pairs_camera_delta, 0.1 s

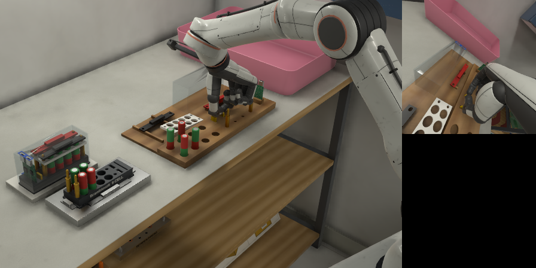R 59 -54 1575, -8 87 49, 63 -34 70, 0, tips 25 55 155, 27 76 157, 9 62 99, -14 57 89, -30 56 79. Camera 1604, 4 -84 -54

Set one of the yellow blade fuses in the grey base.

position x=+0 y=+0 z=+0 grip=+1 thumb thumb_x=+1 thumb_y=+3 thumb_z=-2 index index_x=+0 index_y=-4 index_z=-2 middle middle_x=+0 middle_y=+0 middle_z=-4 ring ring_x=+0 ring_y=+1 ring_z=-4 little little_x=+0 little_y=+1 little_z=-3
